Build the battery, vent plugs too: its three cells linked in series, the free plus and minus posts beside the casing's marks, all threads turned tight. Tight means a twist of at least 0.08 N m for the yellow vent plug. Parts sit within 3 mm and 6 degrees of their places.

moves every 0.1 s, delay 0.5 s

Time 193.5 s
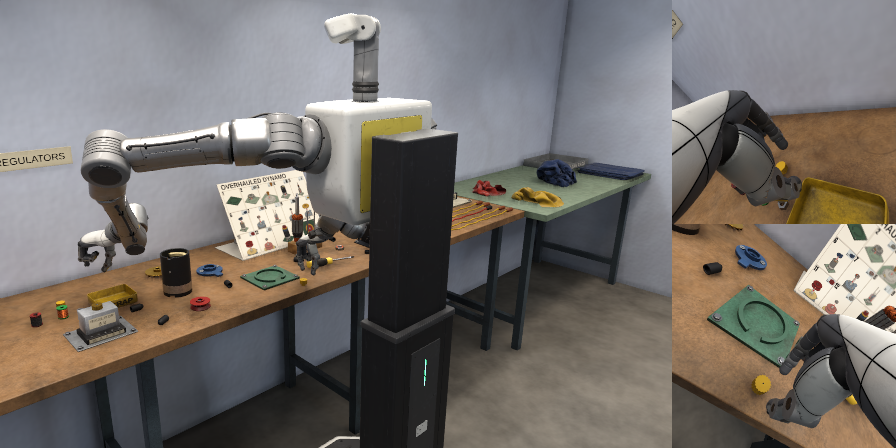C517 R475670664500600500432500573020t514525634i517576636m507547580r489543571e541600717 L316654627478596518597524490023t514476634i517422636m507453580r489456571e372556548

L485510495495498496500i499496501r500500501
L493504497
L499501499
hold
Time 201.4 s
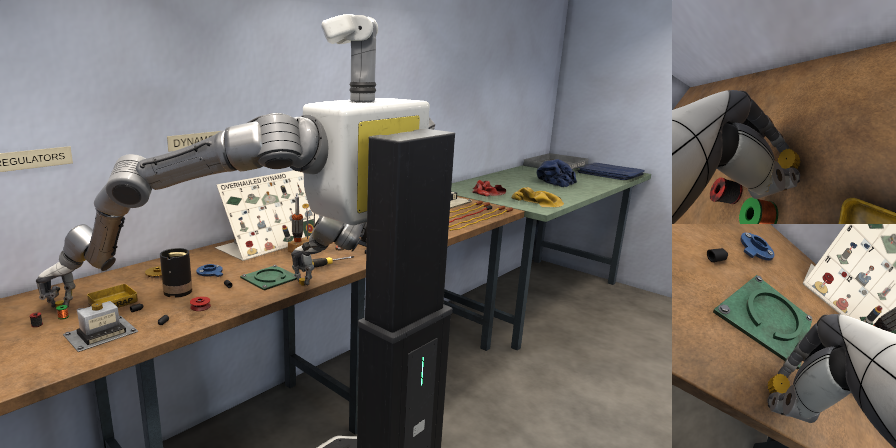C517 R471679664500600500433500574009t515532634i516568636m507547579r489544570e538605714 L292679618500600499600500495009t516467634i516431635m507453579r489457570e374575573

R501481500500499501500t501520493m500500497r500501497 L504479499t502479493i504521493m500500497r500499497e494481495
R500471502501497503500t501520494m500500497r500501497e499484510 L508469499501500502500t502479493m500500497r500499497e491470486
R499465506503493505500t501520494m500500497e501477515 L516463499503502504500t501479493m500500497r500499498e490466474
R497465512507486509500t501520494m500501497r500501498e507470519 L530463500505504508500t502479493m500499497
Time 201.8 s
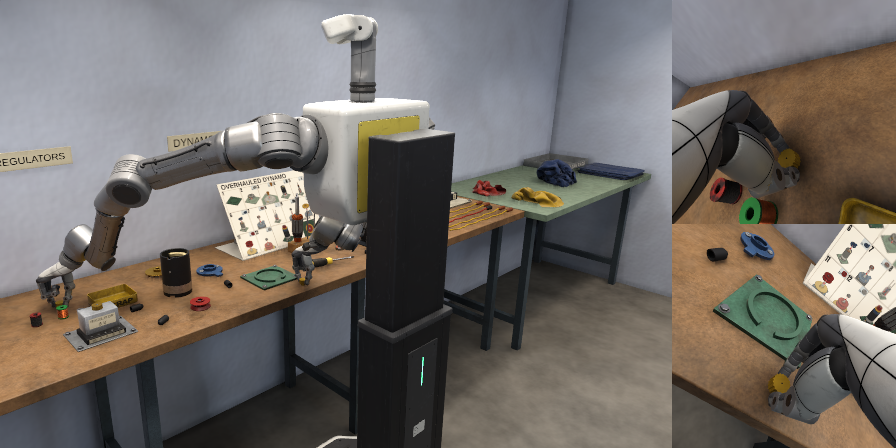C517 R472679664500600500433500574008t516533634i516568635m507547575r489544566e538605714 L292679618500600499600500495008t516466634i516431635m507452574r489457566e374575573

R495467516510480512500t501520493e513466521 L542464502507505511500t502479493r500498499
R494470519512477513500t501520493r500501499e516463521 L549465503509505514500t502479493
R495472520513477513500t501520493e517462519 L551466504509506514500t502479493
R494473520514478513500t501520494r500501500e517463517 L551467505509506514500t502479493
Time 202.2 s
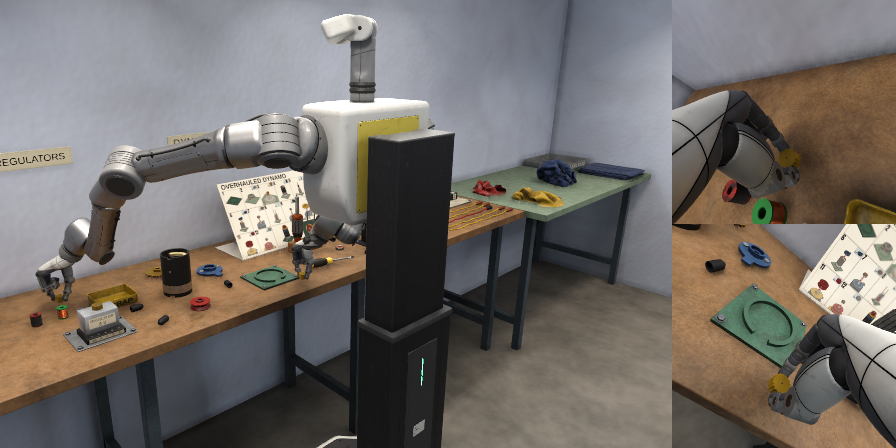C517 R471672665498600501432498573008t516533634i516568635m507547571r489545562e538601716 L293672618499600500600501495008t516466634i518431635m507452571r489455562e372567569

R494473521515478512500t501520494e517463514 L550468505508506515500t502479493
R494474521516478511500t501520494e517463512 L550468504508506515500t502479493
R494474520517480510500t501520493e514464510 L550468504507506515500t502479493
R494477518517482509500t501520493e510469507 L550468503507505516500t502479493
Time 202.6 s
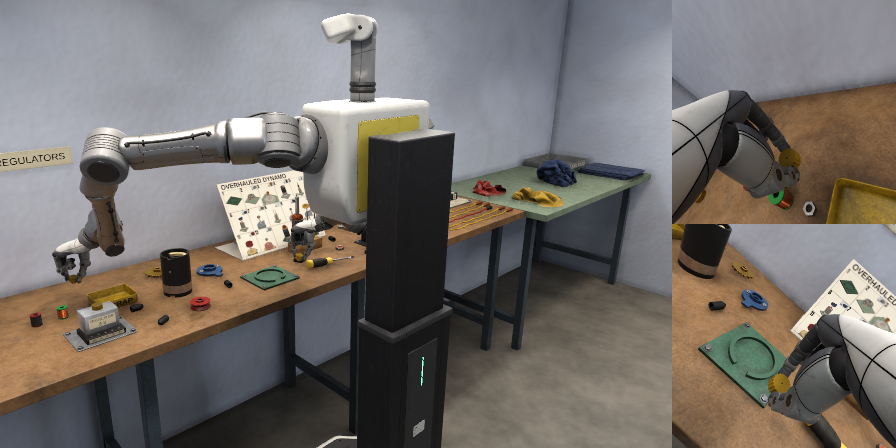C517 R468658671482598511417479552009t516533634i516568635m507548568r489546560e543588724 L307657619483598509598518490008t516466634i518431635m507451568r489453560e370555550

R495479516516484507500t501520493e507472505 L549469504507505516500t502479493
R496484513513488505500t501520493i503480493e509480504 L545473503506504515500t502479493
R497489509508492504500t501520494e508490501 L539477503505504513500t502479493
R499495504504496502500t501520494e505497500 L531482503504503510500t503479493
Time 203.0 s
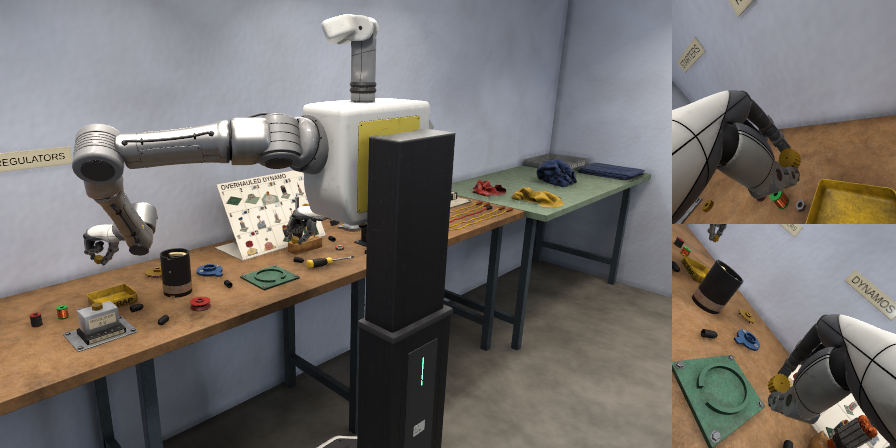C517 R464647680461589523412456517009t516533634i516568635m507548568r489547560e549573730 L326643622464591522590540485008t516466634i518431635m507451568r489453560e371552539

Rt501520494e503500500 L521488502502502507500t503479493
Rt501520493 L511494500
Rt501520493
Rt501520493
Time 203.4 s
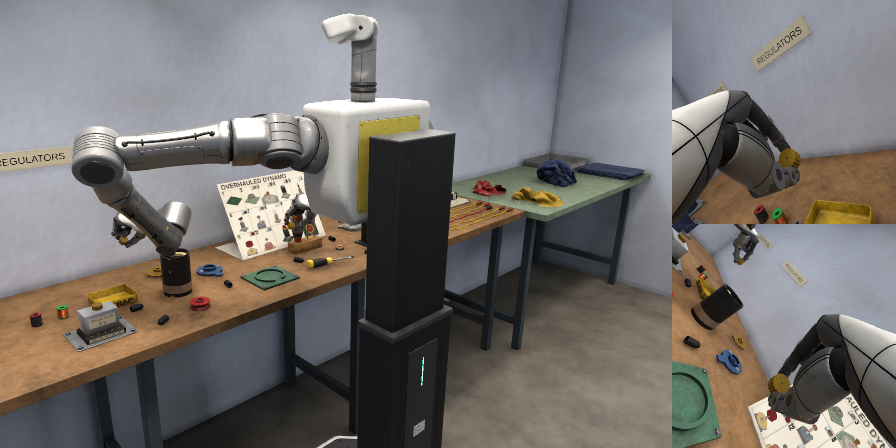C517 R461638687446578531416447486009t516533634i516568635m507548568r489547560e553562732 L345630624447578533578560484008t516466634i518431635m507451568r489453560e372554537

Rt501520493
Rt501520494
Rt501520494
Rt501520494 L501500500
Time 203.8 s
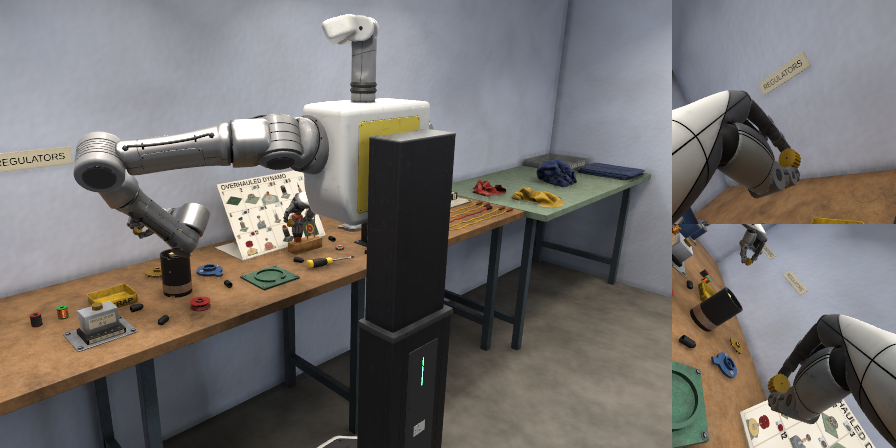C517 R461637688443576532418446481009t516533634i516568635m507548568r489547560e555562732 L354624625440571537571569484008t516466634i518431635m507451568r489453560e372556538

Rt501520493
Rt501520493
Rt501520493 L501499500
Rt501520493
Rt501520494
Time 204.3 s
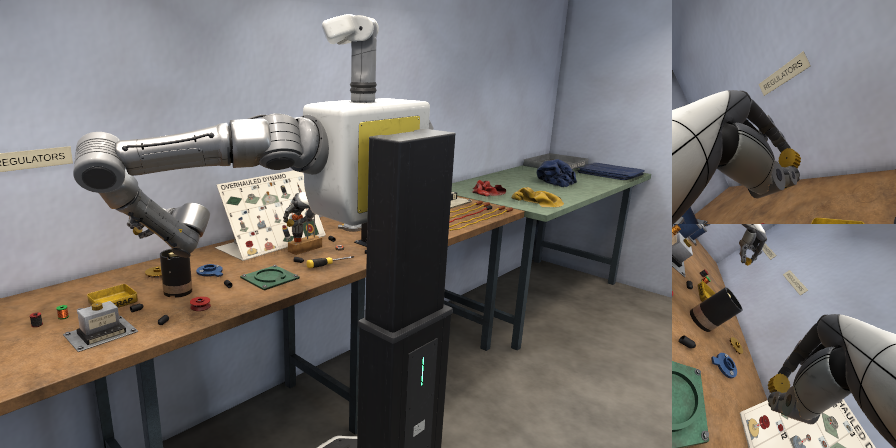C517 R461636688443576532418446481009t516533634i516568635m507548568r489547560e555562732 L354624625440571537571569484008t516466634i518431635m507451568r489453560e372556538

Rt501520494 B499497500
Rt501520494 B497489500
Rt501520493 L502498500 B495477500
Rt501520493 B492466500
R506499503t501520493 B490457500
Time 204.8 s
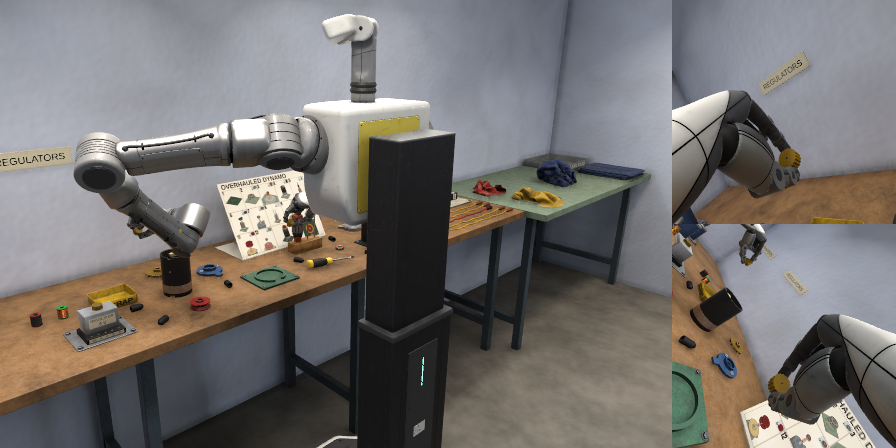C517 R461637688443576532418446481009t516533634i516568635m507548568r489547560e555562732 L354624625440571537571569484008t516466634i518431635m507451568r489453560e372557538

Rt501520494 B488449501
Rt501520494 B486442501
Rt501520494 B485437501
Rt501520493 B484434500
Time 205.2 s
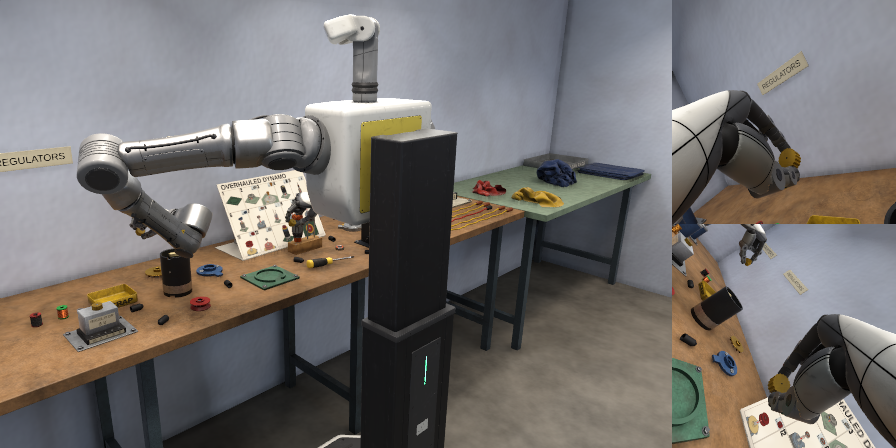C517 R463636690444576532417447481009t516533634i516568635m507548568r489547560e559562735 L357625627440571537571568484008t516466634i518431635m507451568r489453560e375557540

Rt501520493 B484432500
Rt501520493 B484431500
Rt501520494 B484433501
Rt500520494 B485438501
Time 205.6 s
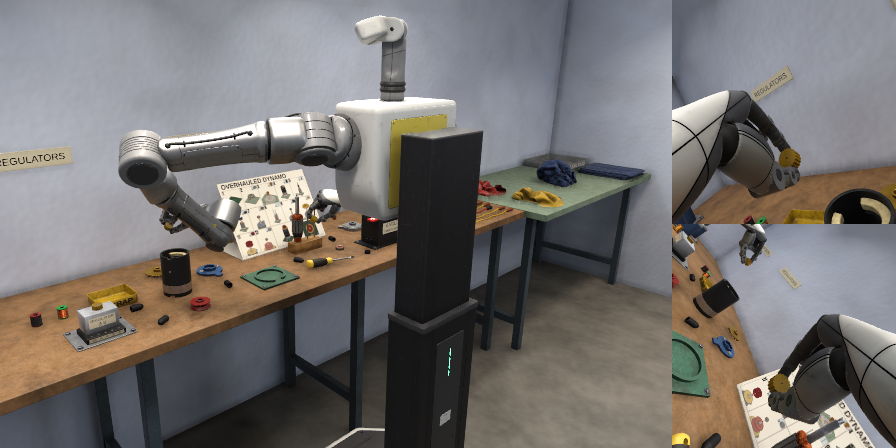C517 R483636701443576532418446481009t516533634i516568635m507548568r489547560e578562745 L376624638440571537571569484008t516466634i518431635m507451568r489453560e394557550

Rt500520494 B486443500
Rt500520493 B488449500
Rt500520493 B490458500
Rt500520493 B493468500
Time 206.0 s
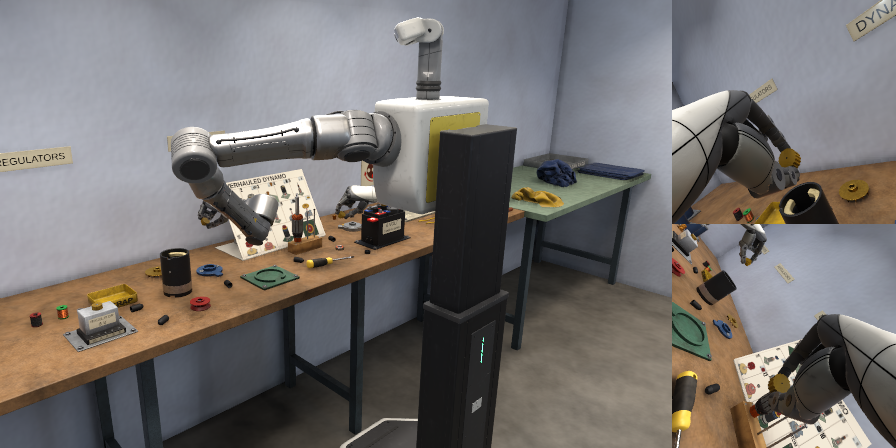C517 R508636715443576532418446481009t516533634i516568635m507548568r489547560e603562759 L401624651440571537571569484008t516466634i518431635m507451568r489453560e419557564

Rt500520493 L498500498501500500500 B495478500
Rt500520494 B497489500
R498499497t500520494 Lt505479493
Rt500520494 L499500497t506479493
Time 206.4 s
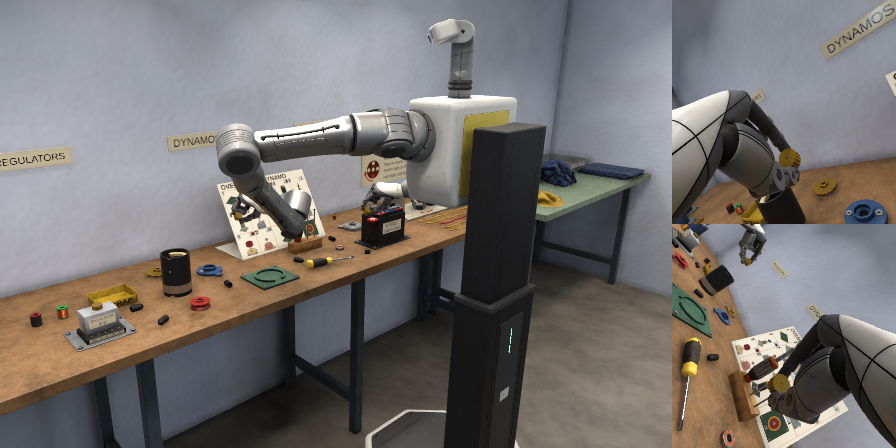C517 R530636727443576532418446481009t516533634i516568635m507548568r489547560e624562771 L423624664440571537571569484008t516466634i518431635m507451568r489453560e441557576

Rt500520493 L500500498t506479493
Rt500520493 Lt506479493
Rt500520493 Lt506479493
Rt500520494 Lt506479493
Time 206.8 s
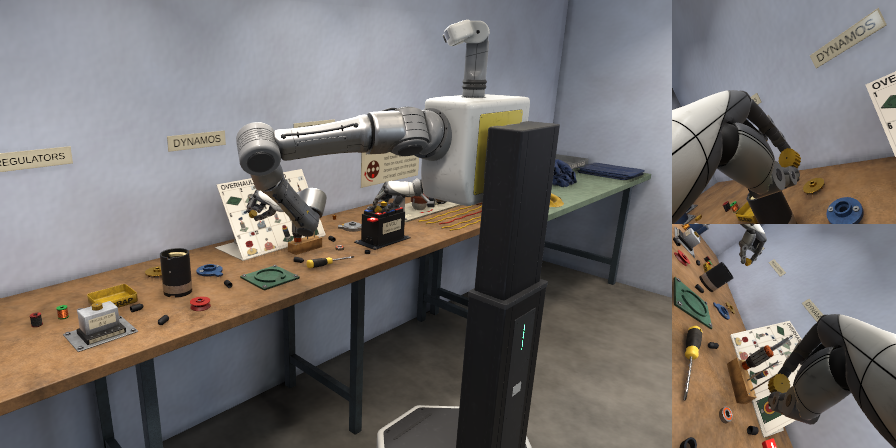C517 R539636732443576531418446481009t516533634i516568635m507548568r489547560e633562776 L432624669440570537571569485008t516466634i518431635m507451568r489453560e450557581

Rt500520494 Lt506479493
Rt500520494 Lt506479493
Rt500520493 Lt506479493
Rt500520493 Lt506479493
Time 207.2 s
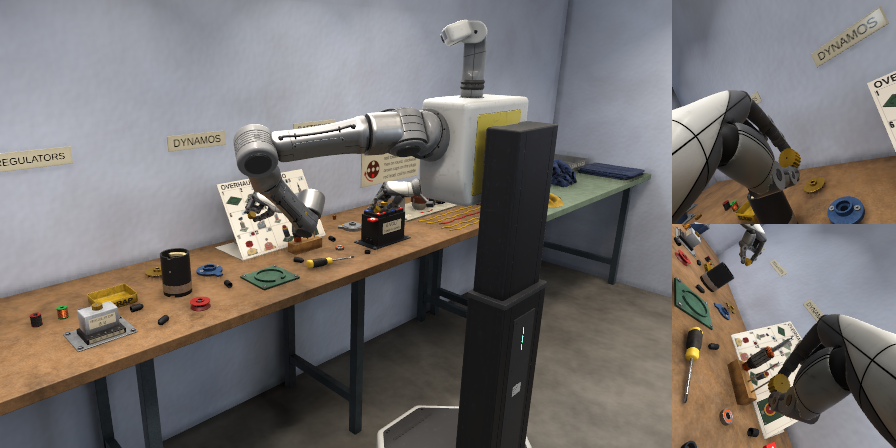C517 R538636731443576532418447481009t516533634i516568635m507548568r489547560e633562776 L431624668440571537571569485008t516466634i518431635m507451568r489453560e450557581

R501497500501498499500t500520493 L505499500t506479493i502521493
R501492500504493495500t500520493 L514498500500500499500t506479493
R501486501508486491500t500520494e506468503 L524498500501501497500t506479493
R502485506512478486500t500520494e511457502 L533498499501501496500t506480493i503520493
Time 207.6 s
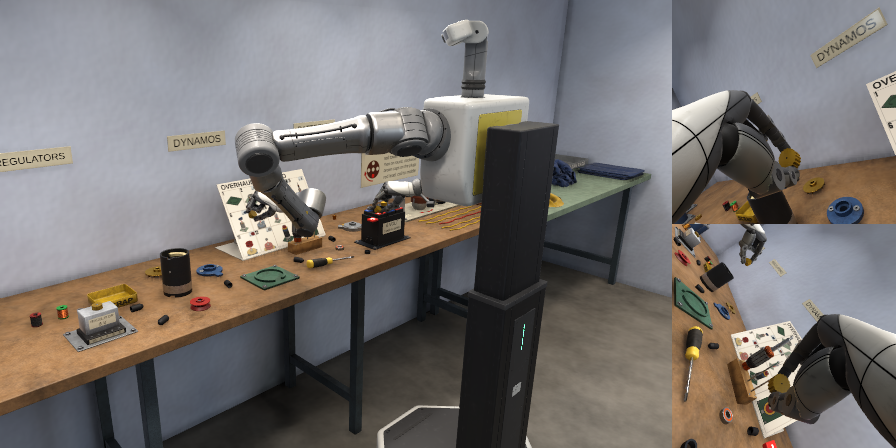C517 R538636732443576532418446481009t516533634i516568635m507548568r489547560e633562776 L432624668440570537571569485008t516466634i518431635m507451568r489453560e450557581

R504487510513474484500t500520494e510450501 L536499499501501496500t506480493
R505491514511475485500t500520493 L529499500501501497500t506481493
R505495515509478487500t500520493 L520500501501501498500t506481494
R505498515508480488500t500520493 L514499500500501498500t506480494
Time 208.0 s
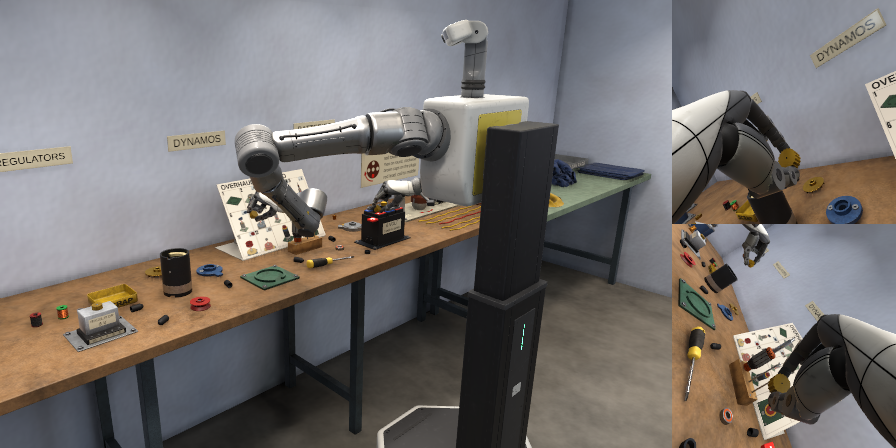C517 R538635732444577531417449476009t516533634i516568635m507548568r489547560e633559776 L434624668440571537571568485008t516466634i517431635m507451568r489453560e450558581

R505499515508481488500t500520494e534532496 L509499499t506480494
R507500517508483489500t500520494 L505499499t506480493
R507499515506483491500t500520494 Lt506480493
R506500514506482491500t500520493 Lt506481494i503519494
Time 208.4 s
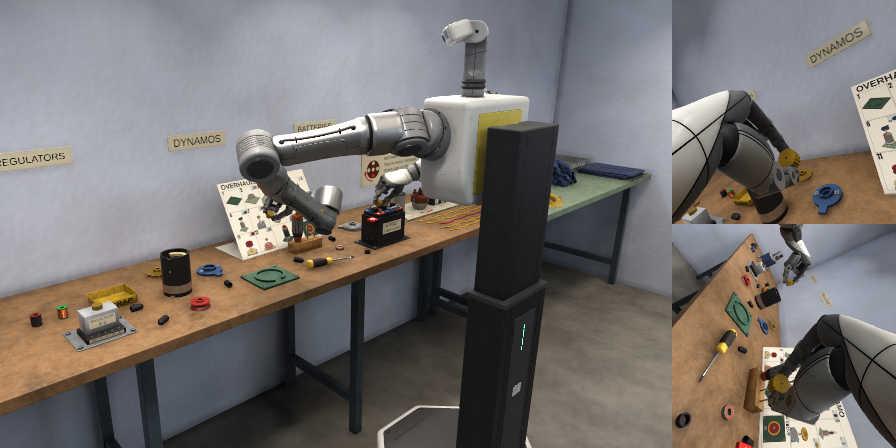C517 R539631735450582527423472443009t516533634i516568635m507548568r489547560e637541777 L447624668445573539575565485008t516466634i516431635m507451568r489453560e450561583

R506502518507476488500t500520493 Lt506481494
R506502523509469485500t500520493 Lt506481494
R507502527509465484500t500520494 Lt506482494
R509502528509464484500t500520494 Lt506483495i503518494
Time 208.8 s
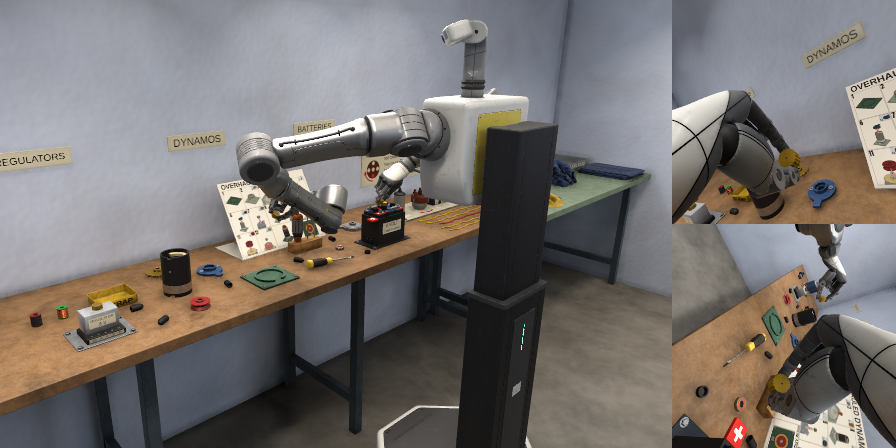C517 R541630741457587525439492421009t516533634i516568635m507548568r489547560e648548775 L451624669446574540576563484008t516466634i516431635m507451568r489453560e450563584

R509502529508463485500t500520494 Lt506483495
R509502529508462485500t500520493 Lt506483495
R509503528507462485500t500520493 Lt506483495
R509503528506462486500t500520493 Lt506483494
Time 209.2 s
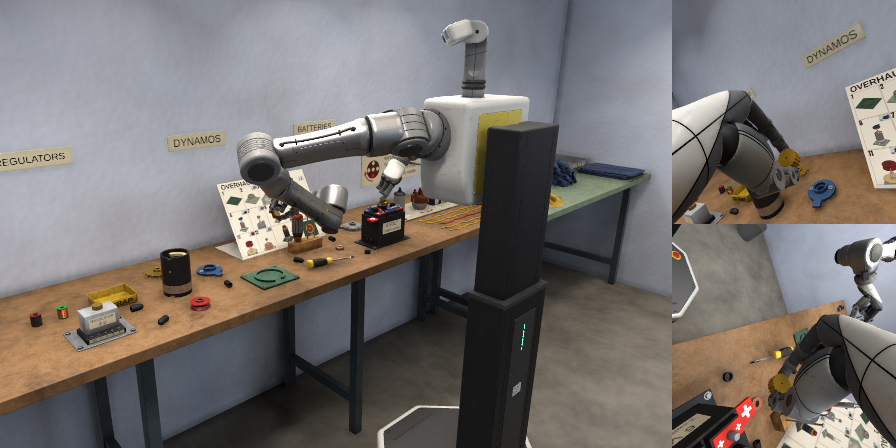C517 R544631749463591520469508405009t516533634i516568635m507548568r489547560e646552776 L451624669446574540576563484008t516466634i516431636m507451568r489453560e450563584

R509504529505462487500t500520494 Lt506482494
R509503530504461487500t500520494 Lt506482494
R510503530503461488500t500520494 Lt505481494i503520493
R509503529502461489500t500520493 Lt505480494
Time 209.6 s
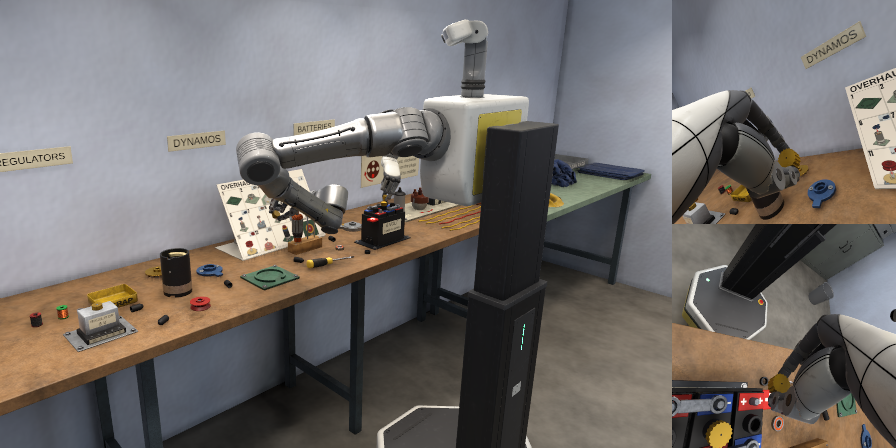C517 R548633761473595513525520405009t516533634i516568635m507548568r489547560e631551777 L451624669446574540576563484009t516466634i516431635m507451568r489453560e450563584

R509503526501464490500t500520493 Lt505480494
R508502524500468492500t500520493 Lt505480494
R507502519500475494500t500520494 Lt505481493
R505501513501483496500t500520494 Lt505481494
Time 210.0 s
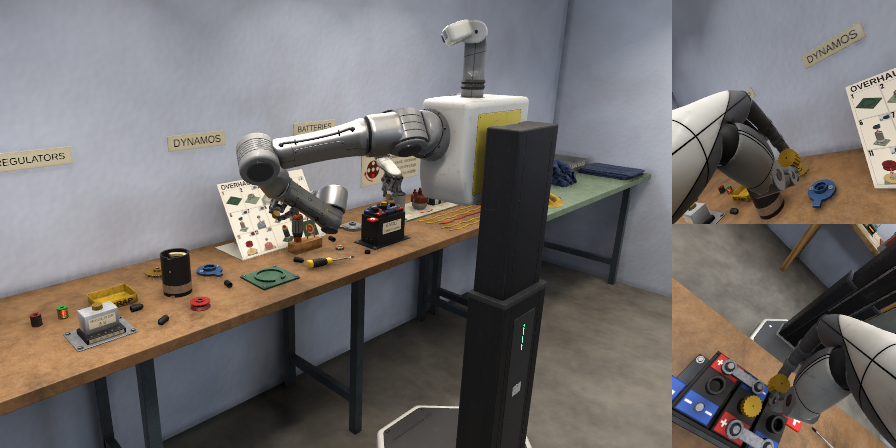C517 R552634772485599506574515434009t516533634i516568635m507548568r489547560e615549776 L451624669446574540576563484009t516466634i516431635m507451568r489453560e450563584

R503501507502491498500t500520494 Lt505482494i503519494
R502500503501496499500t500520493 Lt505482494
Rt499520493 Lt505482494
R501499500501500500500t499520493 Lt505482494
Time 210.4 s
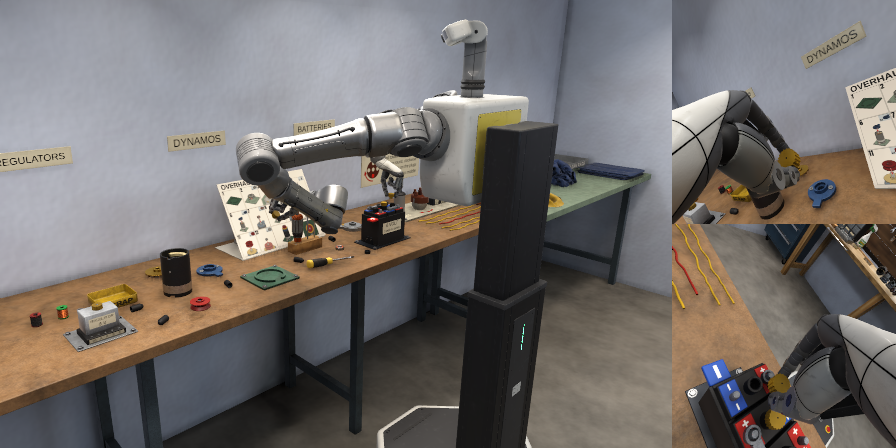C517 R555636783496600500598504479009t516533634i516568635m507548568r489547560e606548774 L450624669446574540576563484008t516466634i516431635m507451568r489453560e450563584

Rt499520493 Lt505482495
Rt499520494 Lt505482495
Rt499520494 Lt505483495i503518494
R502505498t499520494 Lt505483494
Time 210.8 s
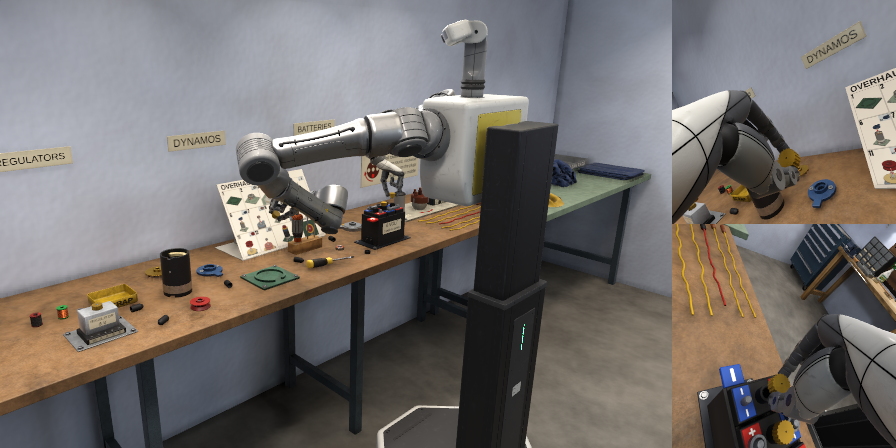C517 R557636787500600499600500495009t516533634i516568635m507548568r489547560e604547774 L451624669446574540576563484009t516466634i516431635m507451568r489453560e450563584

R503511496t499520493e494507499 Lt505484495i503517495
R503513497t499520493e494507498 Lt505484495e499498504
R502510499t499520493 Lt505483495i503518494
R501508499t499520493 L501498500t505483495
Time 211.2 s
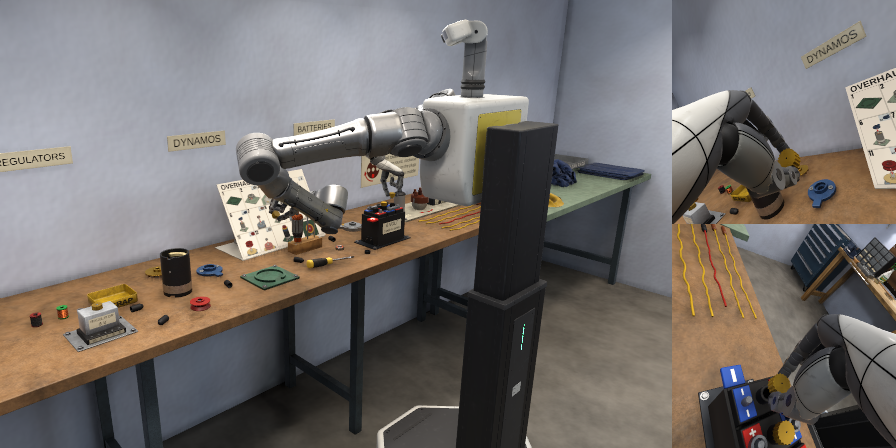C517 R557636787500600500600500495009t516533634i516568635m507548568r489547560e604547774 L451624669446574540576563484009t516466634i516431635m507451568r489453560e450563584

R502507499t499520494 Lt505483495
R501503499t499520494 Lt505483495
Rt499520493 Lt505482495i502519494
Rt499520493 Lt505482494
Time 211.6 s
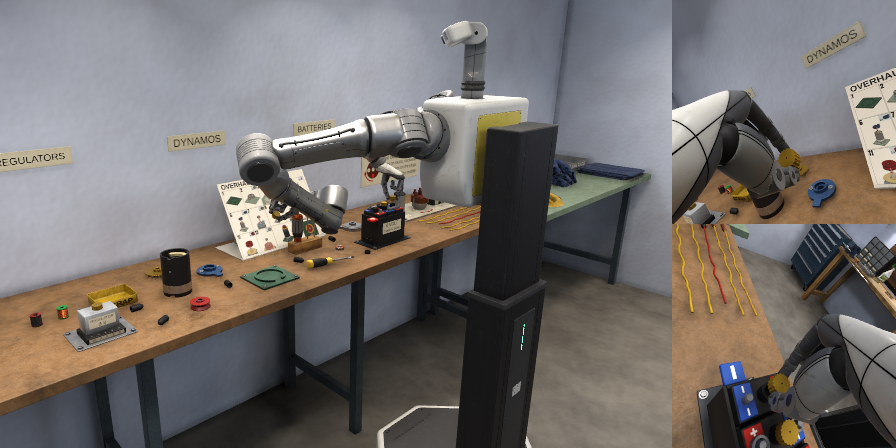C517 R557640786500600500600500495009t516533634i516568635m507548568r489547560e603548773 L451624668446574540576563484009t516466634i517431636m507451568r489453560e450563584

Rt499520493 Lt505482494i503518494
R502501499500502500500t499520493 Lt505483495i503517494
R502501500500518500500t499520494 Lt505484495
R501501500500537500500t499520493 Lt505484495
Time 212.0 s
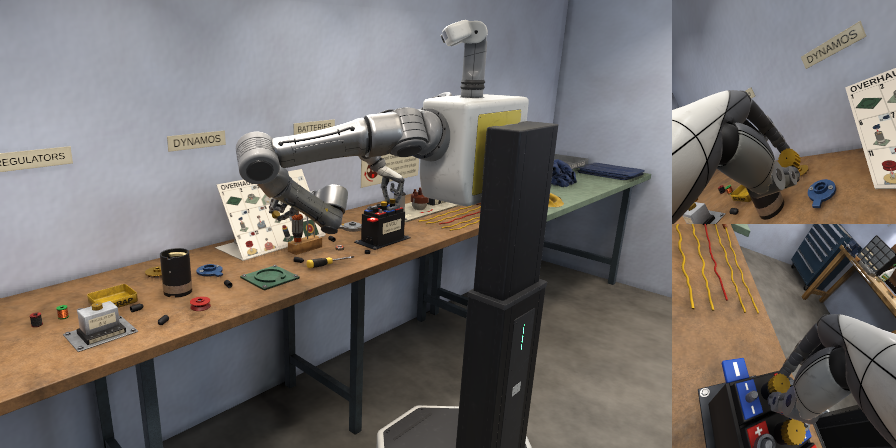C517 R557643786500600500600500495009t516533634i516568635m507548568r489547560e602550773 L450624669446574540576563484009t516466634i517431635m507451568r489453560e450562585

R502501500500552500500t499521493 Lt505482494i503519493
R502501501500559501500t499520493 Lt505480494i503521493
R503501501500562501500t499520494 Lt505480493
R503501501500562501500t499520494 Lt505479493
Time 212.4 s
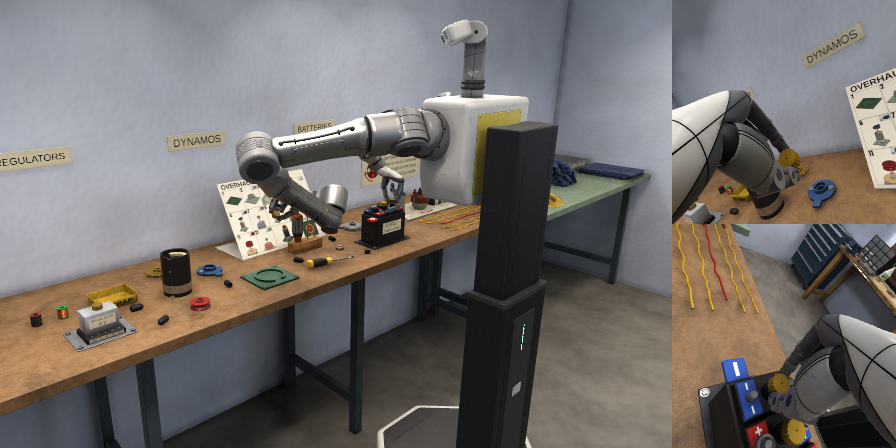C517 R557643786500600500600500495009t516533634i516567635m507548568r489547560e602550773 L451624669446574540576563484009t516466634i516431635m507451568r489453560e450562585

R504502501500562501500t499520494 Lt505480493
R504501501500562501500t499520493
R504501501499563501500t499521493e557502502
R505502501499563501500t499520493e558497500
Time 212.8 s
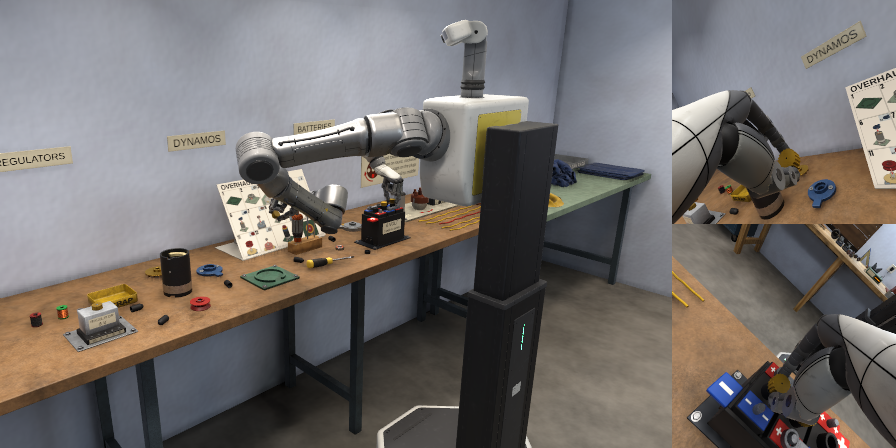C517 R557643786500600501576500435009t516533634i516568635m507548568r489547560e606557774 L450624669446574540576563484009t516466634i516431635m507451568r489453560e450562585

R505502500500563501500t499520494
R505501499500563501500t499520494i504480493
R505501499500562501500t499519494
R505502499500559501500t499519494 Lt505481494
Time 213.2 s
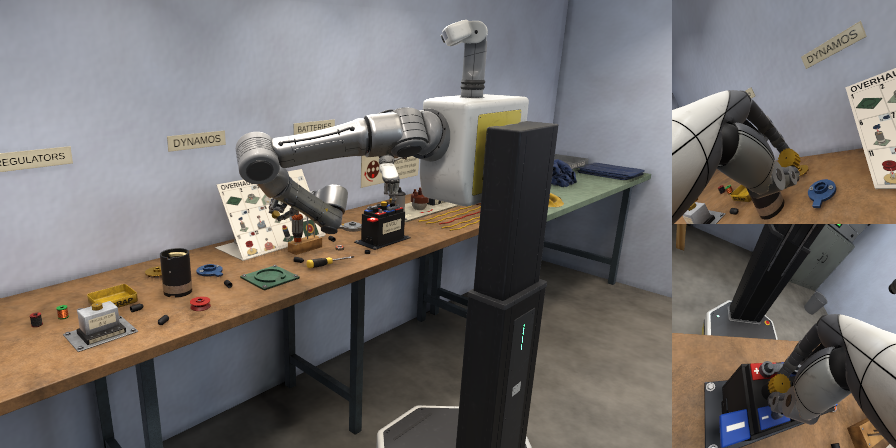C517 R557643786501600501498501400009t516533634i516567635m507548568r489547560e623562776 L450624668446574540576563484008t516466634i516431635m507451568r489453560e450562584

R505501498500546502500t499518494
R504501497500529502500t498518494
R503502497500519500500t498517494i502478492
R503502497500516499500t498517494
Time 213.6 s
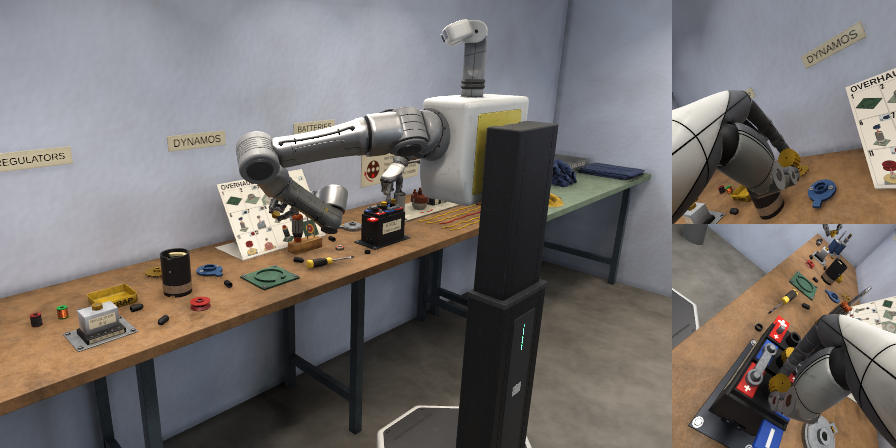C517 R557643786501600501421501439009t516533634i516568635m507548568r489547560e647558775 L450624668446574540576563484008t516466634i516431635m507451568r489453560e450562585

R503502497500516499500t499517494
R502502496499516500500t499517494
R502502496499516500500t499517494
R501500496499515500500t499518494e444456497
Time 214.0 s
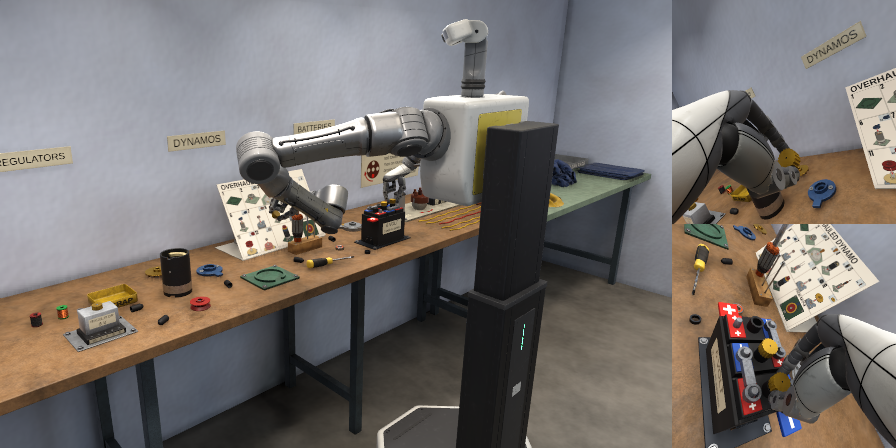C517 R557643787500600500400500500008t516534633i518569636m507548568r489547560e654548774 L451624669446574540576563484008t516466634i516431635m507451568r489453560e450562585

R500499496500513500500t498518494e473481498
R503500498501511499500t498518494e501501500
R506501499501510498500t499519494e503505501
R505501498500509499500t499519494e497503501
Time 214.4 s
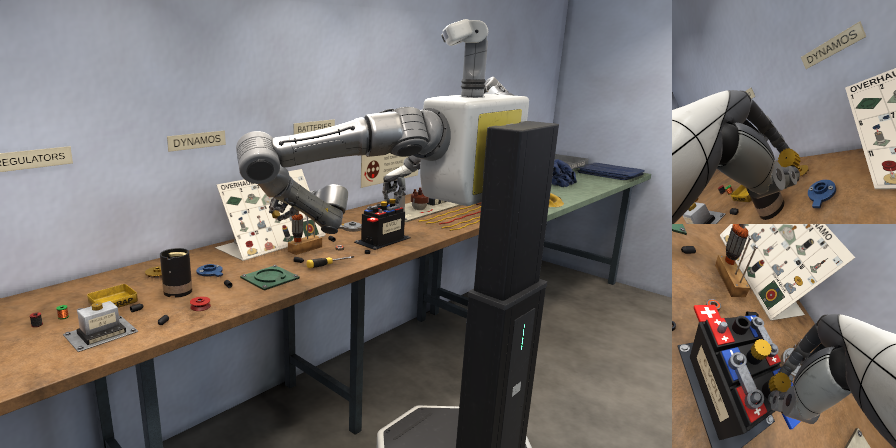C517 R557643786499600500403499523008t516534633i516569635m507548568r489547560e645534775 L451624669446574540576563484008t516466634i516431635m507451568r489453560e450562585

R503501498500509499500t498518494e496502501
R502501498500510499500t498517494
R503501498500510500500t498517494e494501500
R503501498500509500500t498518494e497504501
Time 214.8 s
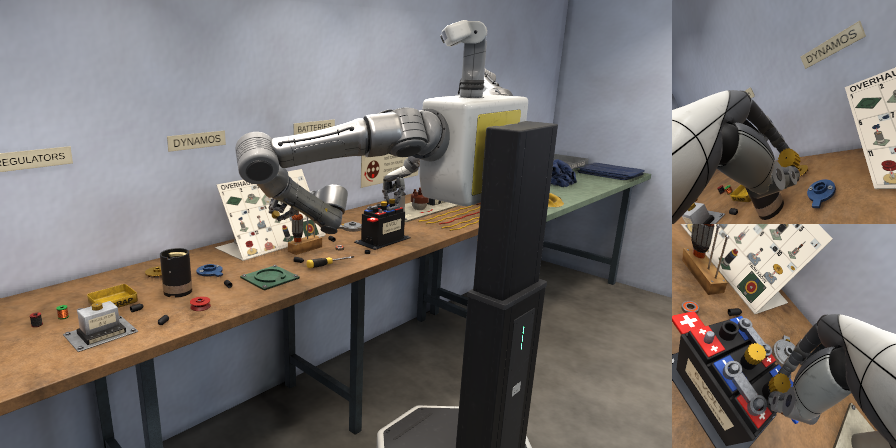C517 R557643786499600500409499541009t516533633i516568635m507548568r489547560e634524774 L450624669446574540576563484008t516466634i516431635m507451568r489453560e450562585

R503501498500509500500t498517494
R503501498500509500500t498517494
R503501498500509499500t498517494e491501500
R502501498500510499500t498517494
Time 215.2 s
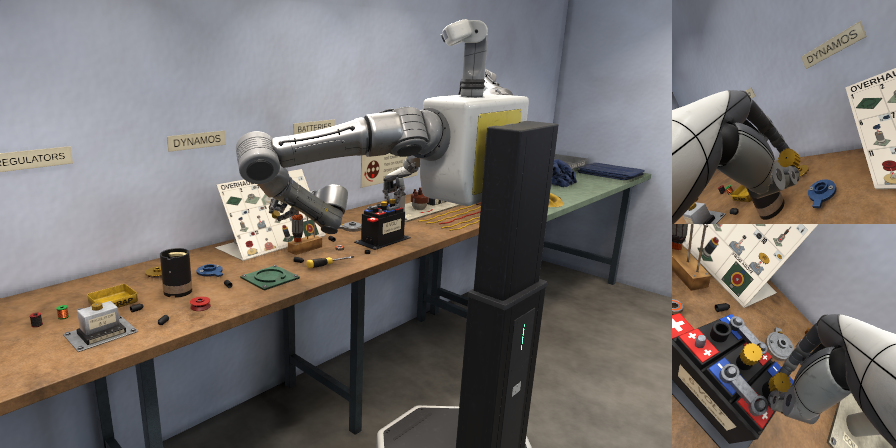C517 R557643786500600500415500553008t516534633i516569635m507548568r489547560e633524775 L450624669446574540576563484008t516466634i516431635m507451568r489453560e450562585

R502501498500510500500t498517494e495503501
R501500498500524500500t498517494e493511502
R501500498500545500500t498517494e492526505
R502501497500555500500t498519494e489539506
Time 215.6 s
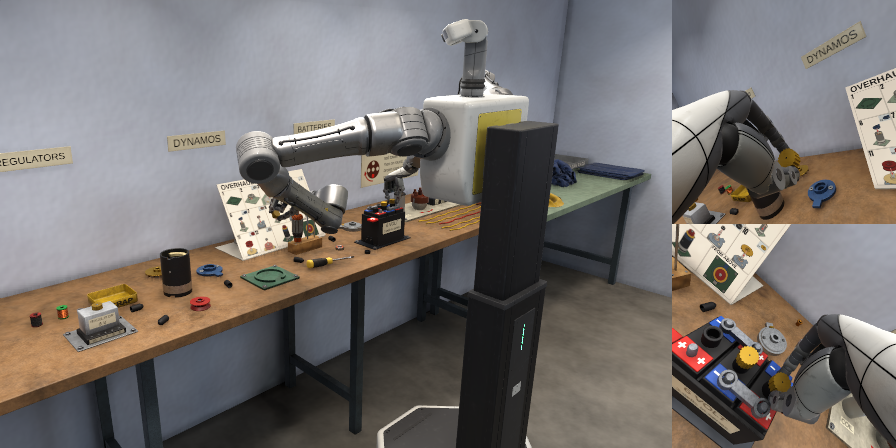C517 R557643786499600500423499563008t516534633i516569635m507548568r489547560e632524775 L451624669446574540576563484008t516466634i516431635m507451568r489453560e450562585

R502501497500553499500t498518495i503481494e488542506
R502500496500537498500t499508498i502491498e489530504
R502498497t500499500i500499500
R502498498500490500500i500500499
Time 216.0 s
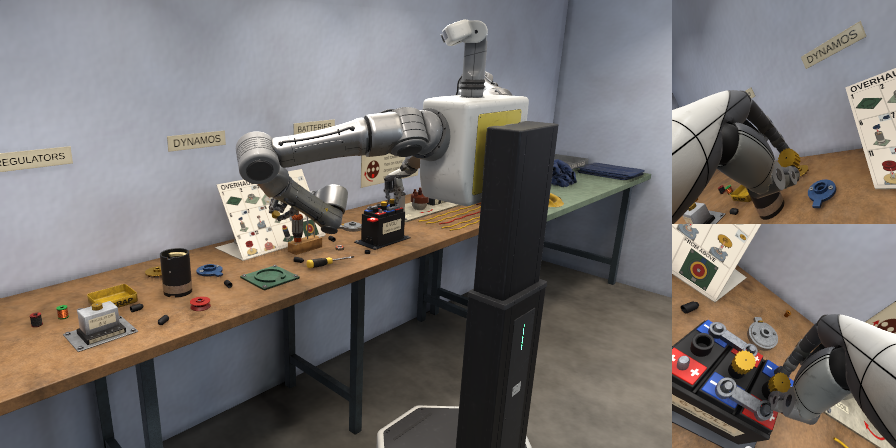C517 R557643786499600500437499578009t516533633i516568635m507548568r489547560e630525775 L451624669446574540576563484008t516466634i516431635m507451568r489453560e450562585

R502498498500467500500t500499500i500500499e524495499
R503498499500451500500t500499500
R502498500500442501500t499498500i501500500e543490496
R502499500500438501500t499497500i500501500
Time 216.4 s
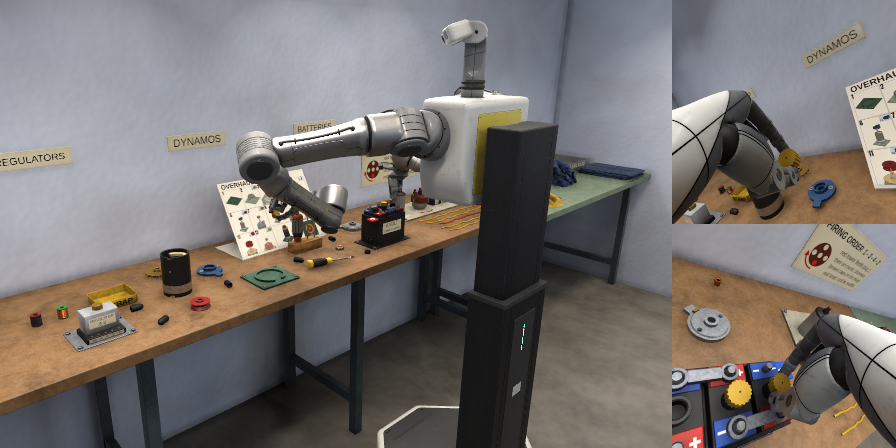C517 R557643786500600500501500600009t516533633i517569635m507548568r489547560e627539777 L450624669446574540576563484008t516466634i516431635m507451568r489453560e450562585

R502499499500437501500i500501500
R502500500499437501500i500501500
R502499500499437501500
R501498500499437500500
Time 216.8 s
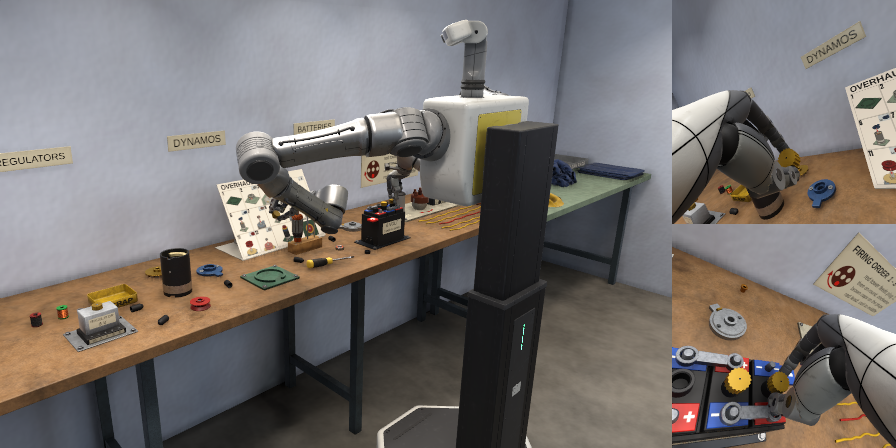C517 R557643786501600500465500594012t516532634i516572635m507548568r489547560e636538777 L451624669446574540576563484008t516466634i516431635m507451568r489453560e450562585

R501498500499437500500i500499500e473510505
R501498500499437500500 Lt503482494
R502499500499438500500t500499500i500501500m500499504r500499503
R500498500499438499500r500498504
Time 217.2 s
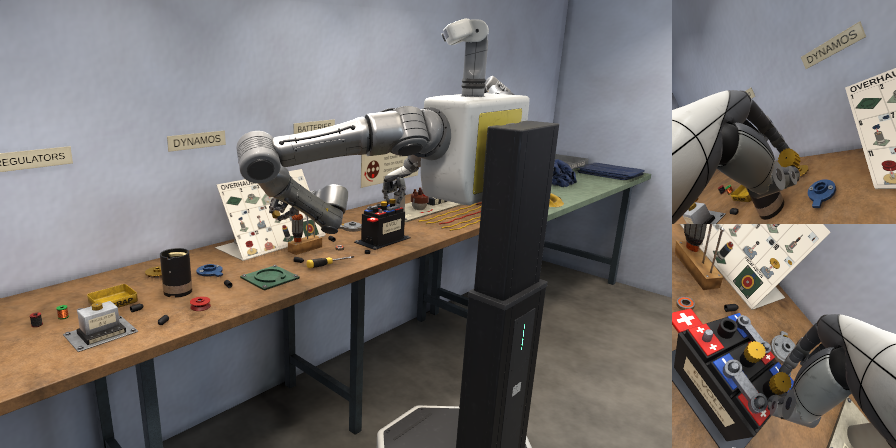C517 R558643786501600501406500533016t515529634i516573635m507548568r489547560e648535775 L451624669446574540576563484008t516466634i516431635m507451568r489453560e450562585

R499498499500437499500
R499498499500437499500t500499500m500500503r500499502
R499498498500437499500m500500505r500499504
R500498498500438498500t500499501m499500506r500499505e446513491
